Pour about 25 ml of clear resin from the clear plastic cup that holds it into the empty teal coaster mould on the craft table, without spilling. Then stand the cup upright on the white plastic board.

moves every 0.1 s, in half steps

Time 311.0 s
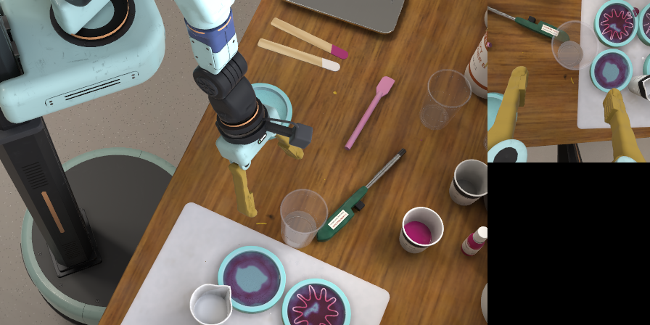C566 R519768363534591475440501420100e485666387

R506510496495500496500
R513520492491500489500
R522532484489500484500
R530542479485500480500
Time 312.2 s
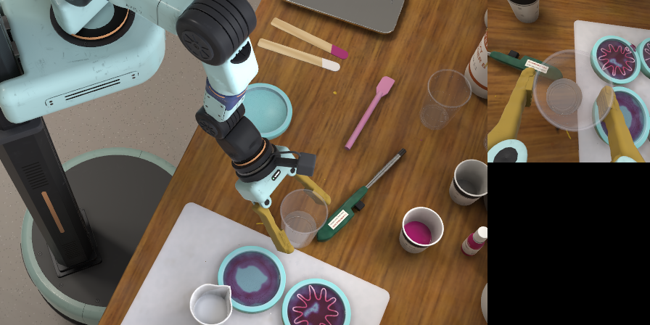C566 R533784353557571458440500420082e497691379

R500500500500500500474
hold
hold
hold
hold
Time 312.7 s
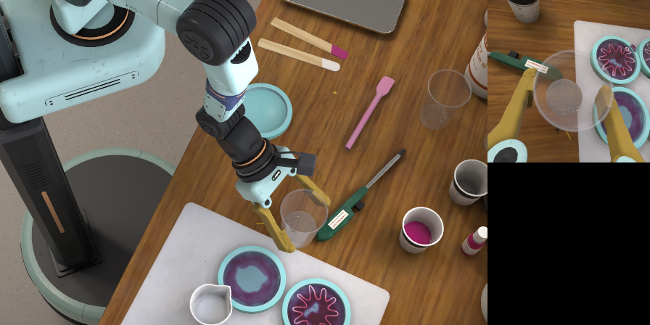C566 R533784352557571458440500420068e497692379

hold
hold
hold
hold
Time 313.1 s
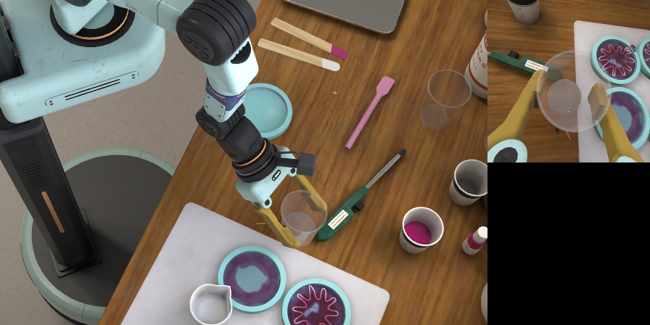C566 R533784352557571458440500420057e497692379

R500494500
R500484500e500484500
R500468500e501468498
R500454500e500454500
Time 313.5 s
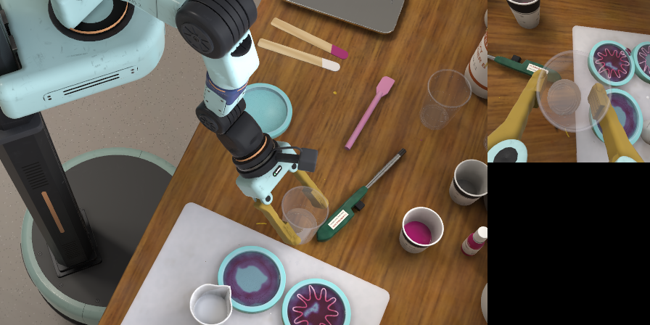C566 R533779352557571458440500420057e497688379

R500444500e497444501
R500446500e497446501
R500452500e498454499
R500458500e500458500
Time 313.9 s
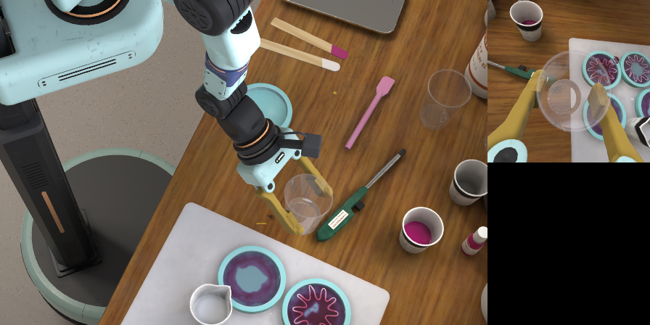C566 R533768352557571458440500420057e497677379

R500460500e500460500
R500460500e500462500
R500462500e501462498
R500470500e503472497
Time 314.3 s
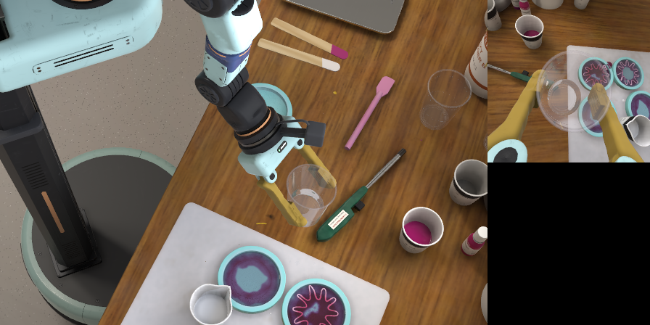C566 R533761352557571458440500420057e497668379

hold
hold
hold
hold
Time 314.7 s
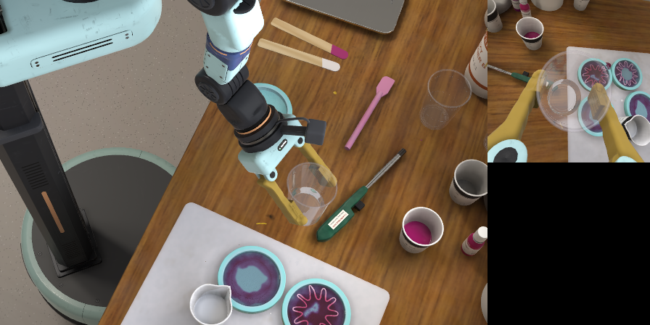C566 R533759352557571458440500420057e497667379

hold
R496500505497500501500
R491504514494502504500
R485508527489502509500
R479512537485504514500
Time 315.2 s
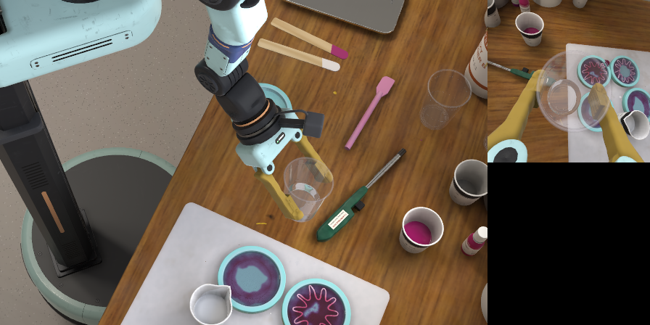C566 R531760355554571454440495420057e500668382

R473518548481504519500
R468522559479504525500
R462522563478504527500
R461522565480504529500
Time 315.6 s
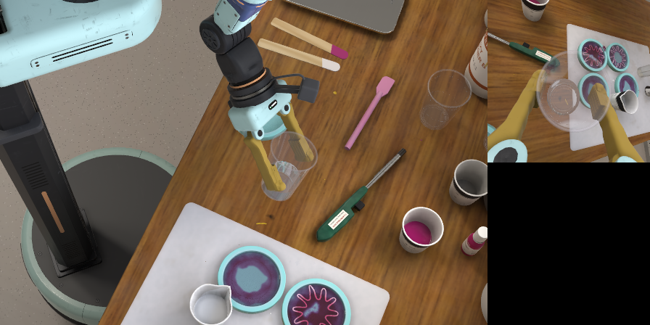C566 R524764367541571442440473425057e508672399

R461524565481502532500
R461524565485502533500
R461524565489500534500
R463526566490498535500
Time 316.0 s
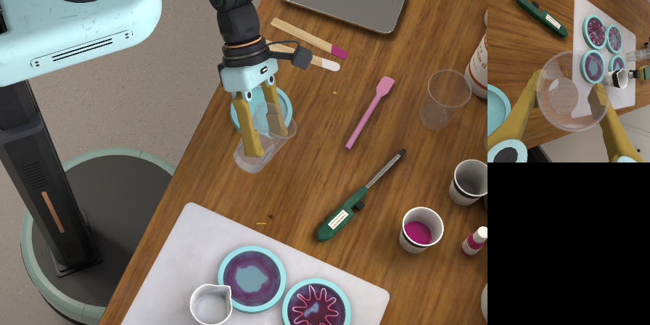C566 R516769381523570433448450430057e508677422

R463526566492494535500
R466524564495492534500
R470520558499494529500
R477518545499494523500
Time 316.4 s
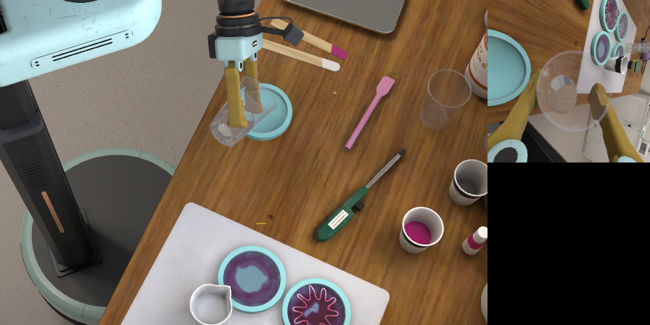C566 R508774394510570429465436432057e503682436

R485514531501494517500
R492508518503496511500
hold
hold
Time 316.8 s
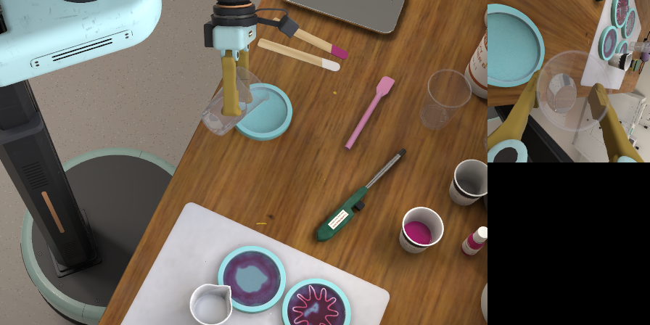C566 R506776398506571429472433431057e501683439

R502500501
hold
hold
R500500500499498502500
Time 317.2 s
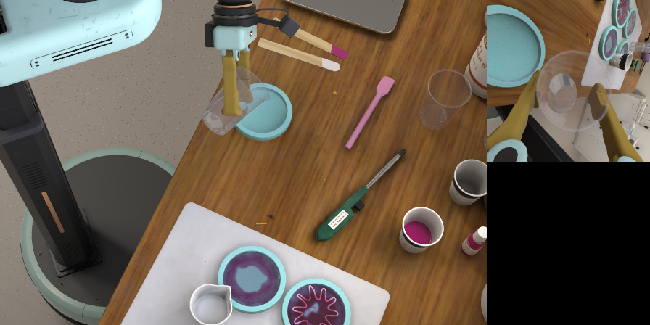C566 R506776398506571430472434430057e501683439

R501502498498496506500
R501504496498490512500
R499504496499486516500
R501504496499482521500
